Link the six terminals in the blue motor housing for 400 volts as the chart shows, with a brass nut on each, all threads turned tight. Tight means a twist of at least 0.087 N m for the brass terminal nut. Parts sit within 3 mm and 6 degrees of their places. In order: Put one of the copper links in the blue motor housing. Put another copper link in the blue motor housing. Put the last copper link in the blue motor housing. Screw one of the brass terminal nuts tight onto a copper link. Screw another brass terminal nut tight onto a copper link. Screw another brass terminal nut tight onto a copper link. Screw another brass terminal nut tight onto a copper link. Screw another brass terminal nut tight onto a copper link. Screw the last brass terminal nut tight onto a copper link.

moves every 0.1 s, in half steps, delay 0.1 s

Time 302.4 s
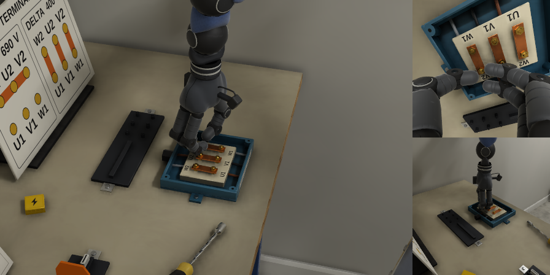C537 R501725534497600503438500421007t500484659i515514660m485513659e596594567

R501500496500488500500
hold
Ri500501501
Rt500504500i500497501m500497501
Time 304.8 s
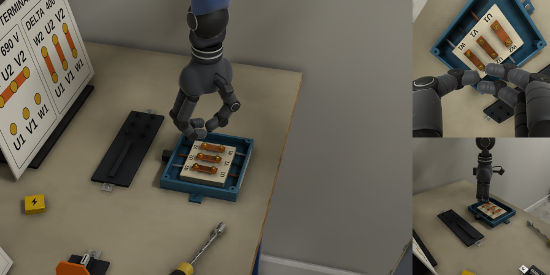C537 R503714533498600501412499452005t500484659i515517661m485507656e599591567

R523404458515476517500t500479505i500524512m500530512e555450491
R523408455518470519500t500479514i500525517m500526518e556452490
R523414455522466521500t500475516i500520512m500530516e558456488
R519426463522468518500i500511505m500519509
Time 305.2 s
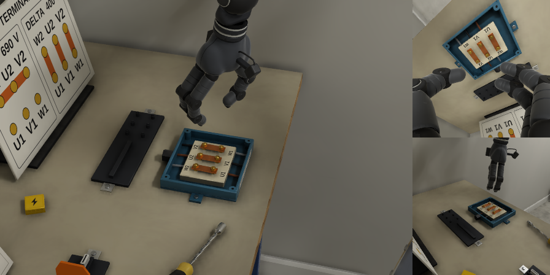C537 R507694525484598511423494437062t500459669i515546675m485540672e610579564

R513442471522472515500i500507502m500511503
R507462484516478512500t500496501
R504478490512484508500
Rm500501500
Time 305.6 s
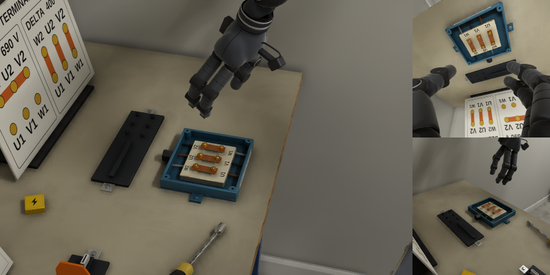C537 R509684520470593520437497423089t500443677i515555678m485554678e618573562

hold
hold
hold
hold
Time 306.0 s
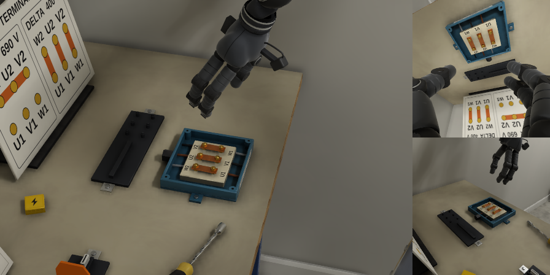C537 R509683520469593521438497421090t500443676i515555678m485555678e619573562

hold
hold
hold
hold
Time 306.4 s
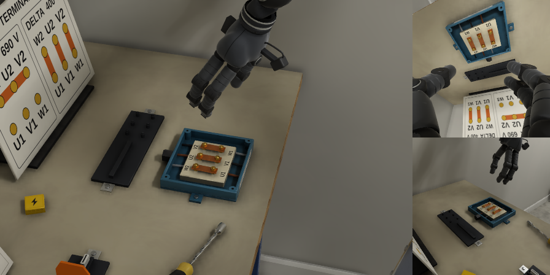C537 R510683520469593521438497421090t500443676i515555678m485555678e619573562

hold
hold
hold
hold
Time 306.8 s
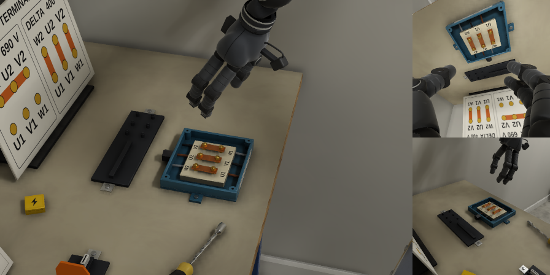C537 R509683520469593521438497421090t500443676i515555678m485555678e619573562

done
